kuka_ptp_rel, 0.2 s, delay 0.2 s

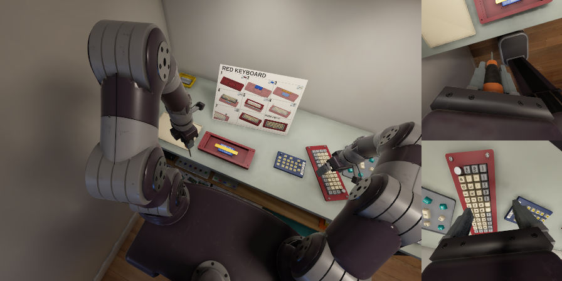R joints 18 57 22 72 1 29 -54, 493 -330 954, 0 1 -100, -58 82 1, 88. L joints 16 -5 44 120 0 21 137, 295 256 1115, 0 0 -100, -44 -90 0, 30. Torso joints 896. Base. Head 24 60. Camera 3 26 1755, 45 20 -87, 41 -91 0

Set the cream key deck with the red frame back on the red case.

R: PTP_REL {A1 0.89, A2 1.76, A3 -0.70, A4 -1.88, A5 -0.14, A6 0.93, A7 0.27}
L: GRIP(0.0)
